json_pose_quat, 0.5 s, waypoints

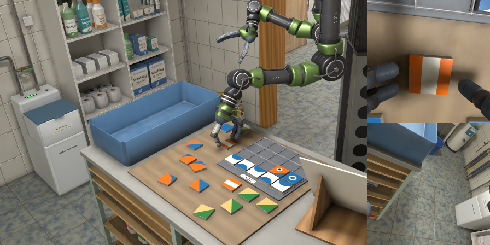R 445 -162 196, 73 46 -50, 68 -45 58, 126, tips 0 -75 146, 12 74 147, -12 74 147. L 429 389 30, 1 1 -100, 67 74 2, 62, tips 0 40 139, 12 -39 140, -12 -39 140. Base. Camera 306 1659 815, 19 -86 -48, -98 -16 -10
{"right": {"position": [0.445, -0.162, 0.196], "rotation": [0.040, 0.692, 0.523, 0.496], "gripper": 0.126, "thumb": [0.000, -0.075, 0.146], "index": [0.012, 0.074, 0.147], "middle": [-0.012, 0.074, 0.147]}, "left": {"position": [0.429, 0.389, 0.030], "rotation": [0.003, 0.360, 0.933, 0.009], "gripper": 0.062, "thumb": [0.000, 0.040, 0.139], "index": [0.012, -0.039, 0.140], "middle": [-0.012, -0.039, 0.140]}, "base": [0.000, 0.000, 0.000]}

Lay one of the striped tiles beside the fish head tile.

{"right": {"position": [0.445, -0.162, 0.195]}, "left": {"position": [0.428, 0.389, 0.014], "rotation": [0.004, 0.359, 0.933, 0.008], "gripper": 0.031, "thumb": [0.000, 0.026, 0.130], "index": [0.012, -0.023, 0.131], "middle": [-0.012, -0.023, 0.131]}}
